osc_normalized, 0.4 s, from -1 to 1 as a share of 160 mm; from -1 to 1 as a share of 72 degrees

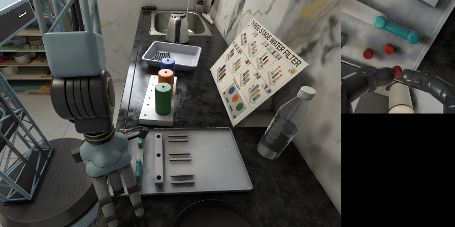R 511 -365 39, 2 -4 -100, 33 -94 4, 8, tips 0 -18 158, 30 112 167, 0 14 160, -30 112 167. Base. Camera 618 -618 516, 9 72 -69, 99 -10 3

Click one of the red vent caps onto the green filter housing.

[0.169, 0.314, 0.265, -0.004, 0.001, 0.229, 1.00, 0.000, 0.009, 0.001, 0.000, -0.055, 0.027, 0.000, -0.008, 0.001, 0.000, -0.043, 0.025, 0.000, 0.000, 0.000]
